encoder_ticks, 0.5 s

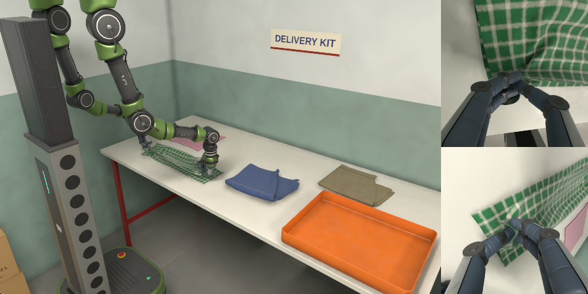R joints 20 6 67 -4 -72 -94, 468 -281 854, 15 58 -80, 20 78 59, 0, tips 0 -5 144, 12 1 147, -12 2 147. L joints 12 4 64 52 -80 62, 461 181 843, 10 -19 -98, 1 -98 20, 0, tips 0 6 143, 12 1 146, -12 1 144. Torso joints 842. Base. Camera -575 -1377 1704, 66 62 -43, 67 -74 -2
2275,2114,2807,2006,1229,974,0,0,-5,144,12,1,147,-12,2,147,2180,2089,2777,2644,1134,2755,0,0,6,143,12,1,146,-12,1,144,842,0,0,2048

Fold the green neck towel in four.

2265,2107,2803,1976,1242,976,0,0,20,129,12,-21,134,-12,-20,134,2186,2076,2765,2644,1155,2748,0,0,-15,131,12,20,135,-12,17,135,842,0,0,2048
